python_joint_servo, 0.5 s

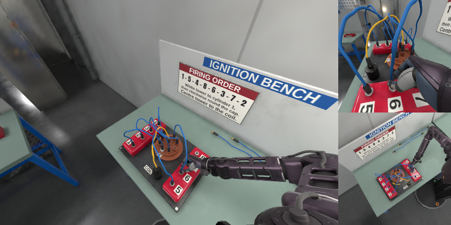R joints 35 66 -90 110 -26 -9 134, 351 -135 934, -10 65 -75, 99 13 -2, 0, tips 13 28 104, 14 44 105, 6 38 53, -8 36 48, -18 35 43. Torso joints 846. Base. Camera 127 -20 1569, 68 -15 -71, -22 -98 0
arm.servo_j([0.609, 1.150, -1.572, 1.927, -0.458, -0.155, 2.339])
arm.gripper.move(0.000)
arm.move_thumb(0.013, 0.028, 0.104)
arm.move_index(0.014, 0.044, 0.105)
arm.move_middle(0.006, 0.038, 0.053)
arm.move_ring(-0.008, 0.036, 0.048)
arm.move_little(-0.018, 0.035, 0.043)
torso.move(0.846)
base.move(0.000, 0.000, 0.000)

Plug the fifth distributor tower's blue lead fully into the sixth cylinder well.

arm.servo_j([0.659, 1.102, -1.638, 1.839, -0.390, -0.111, 2.328])
arm.move_thumb(0.016, 0.054, 0.093)
arm.move_index(0.019, 0.019, 0.092)
arm.move_middle(0.006, 0.038, 0.054)
arm.move_little(-0.018, 0.035, 0.044)
